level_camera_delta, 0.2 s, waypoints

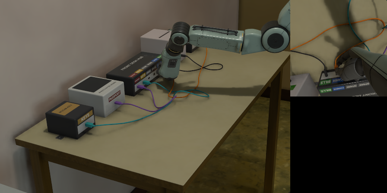R 47 750 1903, -30 35 89, -7 92 -39, 0, tips 24 64 144, 29 87 152, 7 49 77, -13 45 71. Base. Camera 805, -2 42 91, 100 5 0

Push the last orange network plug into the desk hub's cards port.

R497499503499499501501t503512493i499486497m500500500r500500500 B500500500
